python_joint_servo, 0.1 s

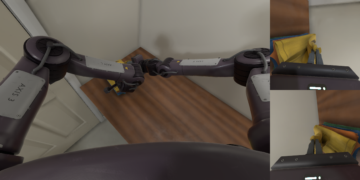R joints 78 32 -115 81 3 -11 3, 664 -17 162, 66 56 -50, -42 -28 -86, 4. L joints 87 -2 -125 78 -82 -53 125, 596 83 163, 78 38 -50, 42 27 87, 4. Torso joints 825. Base. Camera 126 -7 721, 52 -4 -85, -8 -100 0
right.servo_j([1.354, 0.556, -2.004, 1.421, 0.055, -0.196, 0.050])
right.gripper.move(0.004)
left.servo_j([1.514, -0.035, -2.181, 1.363, -1.429, -0.917, 2.176])
left.gripper.move(0.004)
torso.move(0.825)
base.move(0.000, 0.000, 0.000)

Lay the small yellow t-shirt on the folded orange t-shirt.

right.servo_j([1.322, 0.571, -2.015, 1.422, 0.103, -0.192, 0.022])
right.gripper.move(0.006)
left.servo_j([1.470, -0.073, -2.189, 1.316, -1.452, -0.933, 2.205])
left.gripper.move(0.000)
